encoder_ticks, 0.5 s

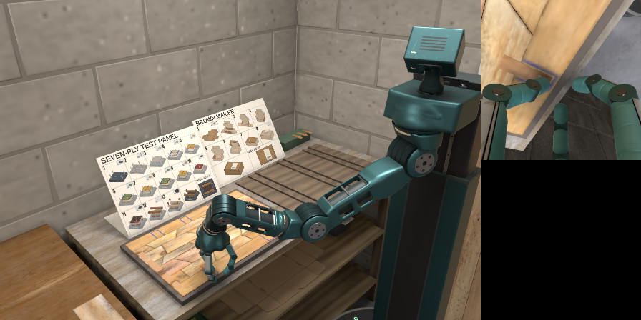R joints 28 56 62 -30 -99 -128, 567 -302 41, 0 10 -99, -1 99 10, 33, tips 0 -24 152, 22 12 152, -22 13 152. Torso joints 515. Base. Camera 1144 458 867, -60 -67 -44, -73 68 -3
2363,2682,2753,1708,927,592,33,0,-24,152,22,12,152,-22,13,152,515,0,0,2048

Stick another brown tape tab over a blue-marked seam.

2364,2713,2766,1706,887,569,33,0,-25,152,21,12,152,-22,13,152,515,0,0,2048
